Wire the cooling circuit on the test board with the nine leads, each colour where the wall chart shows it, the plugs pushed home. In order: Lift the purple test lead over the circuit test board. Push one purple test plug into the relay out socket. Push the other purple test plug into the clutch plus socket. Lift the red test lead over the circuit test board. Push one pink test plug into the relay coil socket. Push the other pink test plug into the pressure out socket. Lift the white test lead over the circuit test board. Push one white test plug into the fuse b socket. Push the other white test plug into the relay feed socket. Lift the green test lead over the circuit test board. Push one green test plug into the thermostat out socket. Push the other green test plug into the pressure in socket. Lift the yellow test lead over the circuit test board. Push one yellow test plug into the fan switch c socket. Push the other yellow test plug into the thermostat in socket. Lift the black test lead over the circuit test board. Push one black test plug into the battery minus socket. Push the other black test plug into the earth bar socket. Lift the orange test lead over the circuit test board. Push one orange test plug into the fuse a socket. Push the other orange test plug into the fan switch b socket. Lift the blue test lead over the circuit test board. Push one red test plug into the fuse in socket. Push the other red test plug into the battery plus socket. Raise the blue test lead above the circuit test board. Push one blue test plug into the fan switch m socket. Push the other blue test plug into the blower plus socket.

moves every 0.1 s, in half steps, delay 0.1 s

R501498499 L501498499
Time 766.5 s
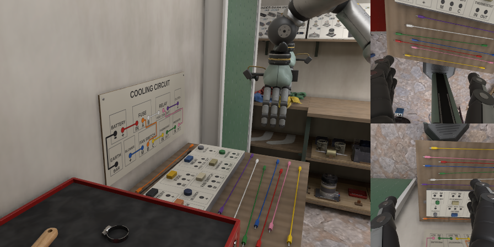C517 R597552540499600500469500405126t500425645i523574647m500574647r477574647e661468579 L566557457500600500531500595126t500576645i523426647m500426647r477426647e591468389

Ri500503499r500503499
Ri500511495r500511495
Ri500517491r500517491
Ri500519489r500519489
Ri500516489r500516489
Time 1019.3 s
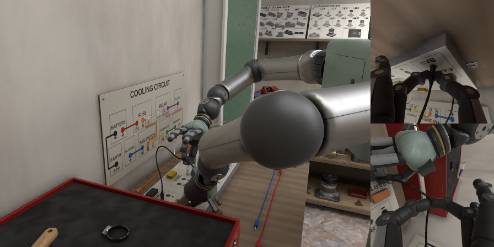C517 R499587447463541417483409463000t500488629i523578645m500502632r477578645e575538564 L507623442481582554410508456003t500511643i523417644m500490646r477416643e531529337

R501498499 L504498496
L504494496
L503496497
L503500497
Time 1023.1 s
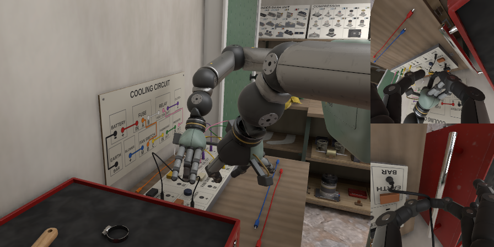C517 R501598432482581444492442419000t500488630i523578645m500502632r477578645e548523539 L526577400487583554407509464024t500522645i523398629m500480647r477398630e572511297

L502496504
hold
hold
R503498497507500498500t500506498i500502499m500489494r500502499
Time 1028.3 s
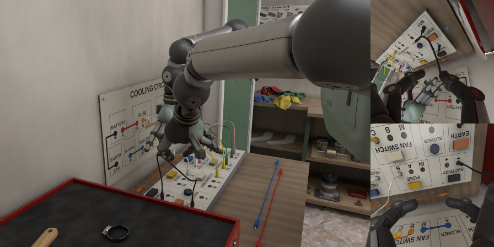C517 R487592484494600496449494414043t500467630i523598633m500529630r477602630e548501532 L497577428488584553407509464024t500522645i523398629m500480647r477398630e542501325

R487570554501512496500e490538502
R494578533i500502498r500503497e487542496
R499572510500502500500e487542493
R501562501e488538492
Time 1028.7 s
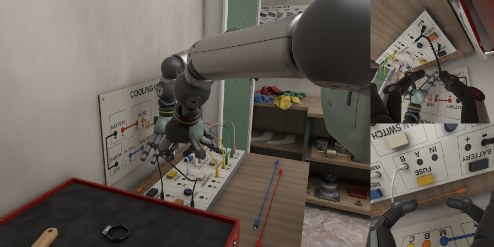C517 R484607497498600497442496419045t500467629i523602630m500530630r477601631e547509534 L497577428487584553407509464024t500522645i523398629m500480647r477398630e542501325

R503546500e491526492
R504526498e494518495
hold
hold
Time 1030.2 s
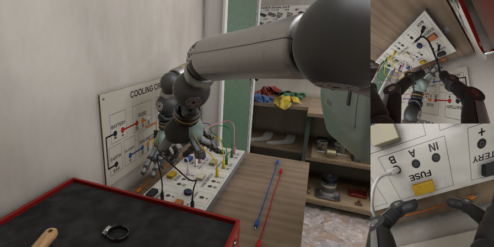C517 R484618496498600496442496419045t500468629i523603629m500530630r477600631e545515533 L497577428487584553407509464024t500522645i523398629m500480647r477398630e542502325

R446510482503482517500
R443512479505480518500
R441512478505478518500
R441514481503478517500
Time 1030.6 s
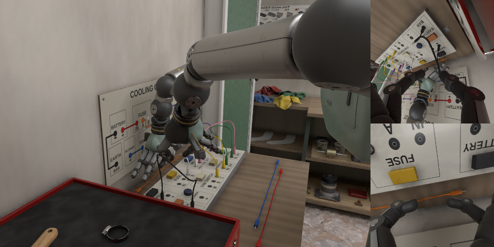C517 R472620493487599498453492412045t500468629i523603629m500530630r477600631e542517526 L497577428487584553407509464024t500522645i523398629m500480647r477398630e542502325

R446518482503480517500
R454528484502484516500e486524462
R473542491502490510500
R491550497
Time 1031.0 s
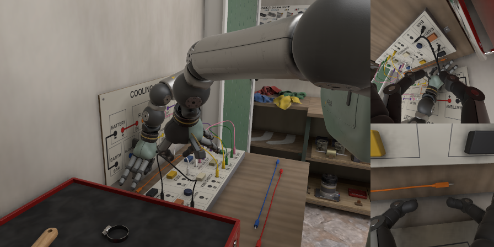C517 R459625489476597498468490406045t500468629i523603629m500530630r477600631e538522519 L497577428487584553407509464024t500522645i523398629m500480647r477398630e542501325

R503544500500500503500
R506530500499502501500
R514516494497510497500
R525504491495518490500
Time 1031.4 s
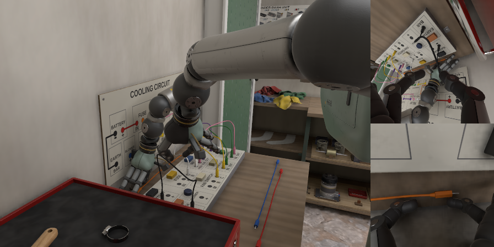C517 R458634488474597498469490406045t500468629i523603629m500530630r477600631e538528517 L497577428487584553407509464024t500522645i523398629m500480647r477398630e542501325

R529502489495522487500
R529502489494524486500
R529500489493524487500t500499501
R528496491494522489500
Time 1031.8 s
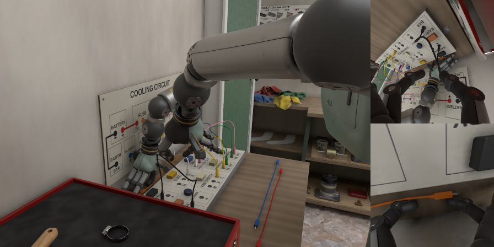C517 R463635486482598498454489412045t500468628i523603629m500530630r477600631e537529515 L497577428487584553407509464024t500522645i523398629m500480647r477398630e542501325

R520476494496514493500
R510452501
R512446522500502497500 L503498500
R521458542501504496500e509466525
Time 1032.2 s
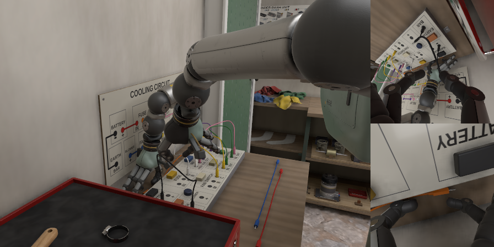C517 R467630485486599496445489417045t500467629i523603629m500530630r477600631e538527518 L497577428487584553407509464024t500522645i523398629m500480647r477398630e542501325

R526476557503506494500e511476532
R530492567503506494500
R530500564503504494500
R527500561503504494500
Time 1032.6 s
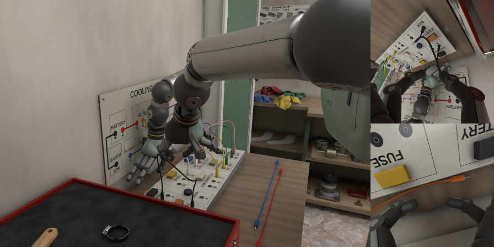C517 R472624496490599498441492419045t500467629i523603629m500530630r477600631e541521526 L497577428487584553407509464024t500522645i523398629m500480647r477398630e542502325

R523500549501504496500
R520498538501504496500
R512498519
hold
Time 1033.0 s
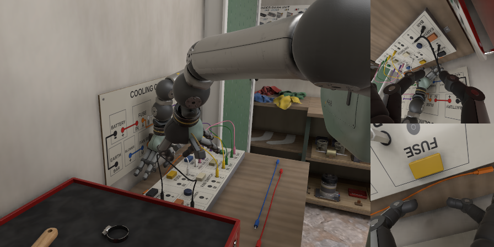C517 R476625507493600499439495421045t500467629i523603629m500530630r477600631e545521533 L497577428487584553407509464024t500522645i523398629m500480647r477398630e542502325

hold
hold
R512498517499502499500
R518500533496504496500
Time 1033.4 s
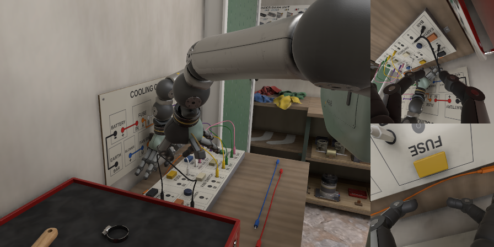C517 R477625508494600500439496421045t500467629i523603629m500530630r477600631e545521533 L497577428487584553407509464024t500522645i523398629m500480647r477398630e542502325

R518514533494504495500
R513532524
R509542511
R504540504
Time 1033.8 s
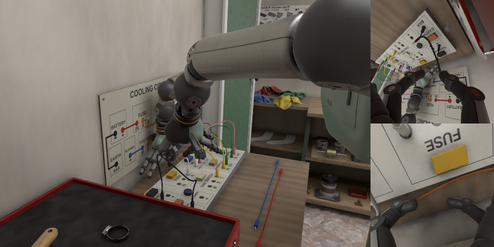C517 R480628514497600497437495423045t500467629i523603629m500530630r477600631e547523537 L497577428487584553407509464024t500522645i523398629m500480647r477398630e542502325

R501532499500500500500
R503522500
R504510498e491502489
R504506498e494502492
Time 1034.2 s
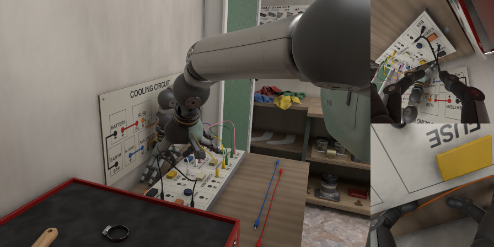C517 R480635515497600497437496423045t500468628i523603629m500530630r477600631e546528535 L497577428487584553407509464024t500522645i523398629m500480647r477398630e542502325

hold
hold
R504504498t500503501m500499500r500502498
R504502498t500506501m500495500
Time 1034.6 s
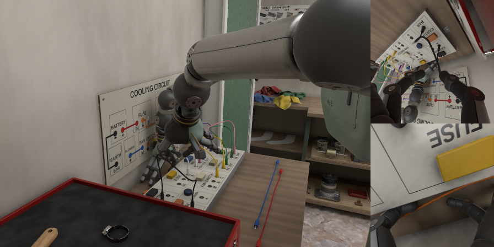C517 R480635515497600497437496423045t500468628i523603629m500530630r477600631e546527535 L497577428487584553407509464024t500522645i523398629m500480647r477398630e542502325

hold
Rt500505501m500495501
R501502499496500502500t500504501m500495501
Rm500495500
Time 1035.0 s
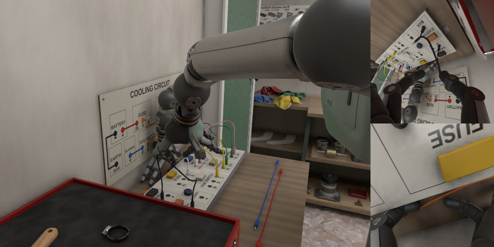C517 R480635515497600497437496423035t500472628i523603629m500525631r477600632e546527535 L497577428487584553407509464024t500522645i523398629m500480647r477398630e542502325

Rm500495500
R503504497497500503500t500503501m500495500
Rm500495500
R503504497497500503500t500503501m500495500
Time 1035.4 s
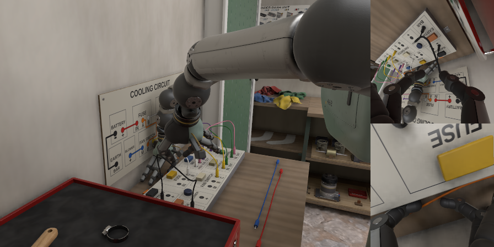C517 R480635515496600496437494423027t500475628i523603629m500519631r477600632e546527536 L497577428487584553407509464024t500522645i523398629m500480647r477398630e542502325

R503504497496500502500t500504501m500495500
R503504497496500502500m500495500
R501504496496500504500t500504501m500495500
R501504496496500504500t500504501m500495500
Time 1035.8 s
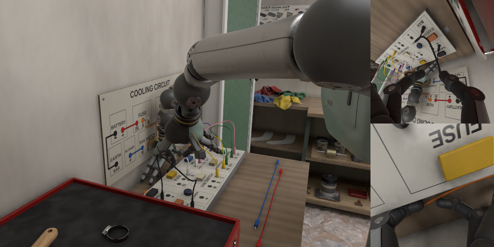C517 R480635515495600494437492423018t500478628i523603629m500513631r477600632e547527537 L497577428487584553407509464024t500522645i523398629m500480647r477398630e542502325

R503504497494500503500t500504501m500495500
R501504499494500503500t500504501m500494500
R501504499494500503500t500504501m500494500
R501504499496500504500t500504501m500494500
